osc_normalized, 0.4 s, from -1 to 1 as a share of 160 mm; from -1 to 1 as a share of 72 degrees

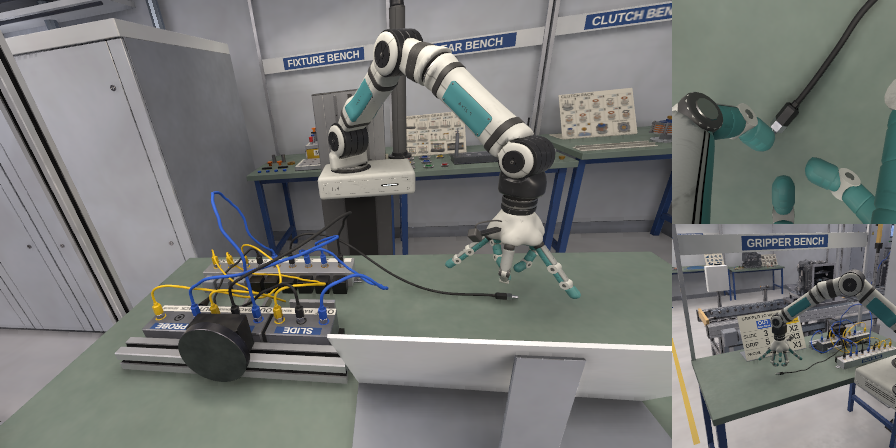R 567 358 68, 0 -1 -100, -86 51 0, 33, tips 0 -25 133, 112 -37 130, 15 20 132, -15 20 132, -113 -37 129. Base. Camera 1152 87 473, -90 -14 -41, -10 99 -11

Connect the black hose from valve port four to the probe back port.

[0.032, 0.020, -0.012, 0.001, 0.000, 0.041, 0.58, 0.000, 0.000, 0.000, 0.000, -0.004, -0.003, 0.000, 0.000, 0.000, 0.000, 0.000, 0.000, 0.002, 0.001, 0.002, 0.000, 0.000, 0.000]
